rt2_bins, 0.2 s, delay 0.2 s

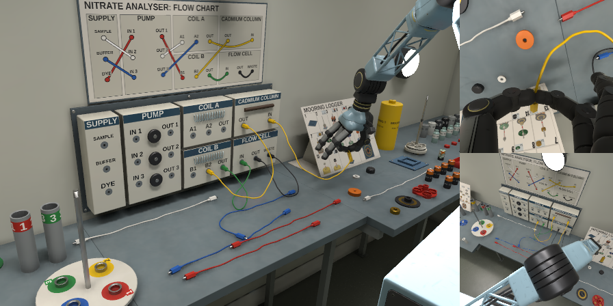R 664 -532 156, 20 -6 -98, 52 86 5, 0, tips 0 -13 158, 30 98 175, 0 5 160, -30 98 175. Base. Camera 13 701 652, 67 -65 -37, -68 -73 3

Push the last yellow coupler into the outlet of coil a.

0 127 154 155 126 125 139 254 128 129 128 128 130 127 128 127 127 128 130 127 128 128 128
